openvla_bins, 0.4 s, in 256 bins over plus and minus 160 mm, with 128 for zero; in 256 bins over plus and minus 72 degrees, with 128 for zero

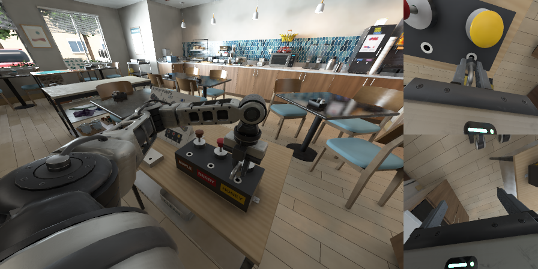R 373 80 -65, 0 84 54, -67 -40 63, 110. L 121 115 435, 0 84 54, 80 33 -51, 21. Base. Head 48 32. Camera 477, 0 -84 -54

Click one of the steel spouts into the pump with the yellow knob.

128 128 128 128 128 128 255 128 138 132 128 128 128 0 128 128 128 128 128
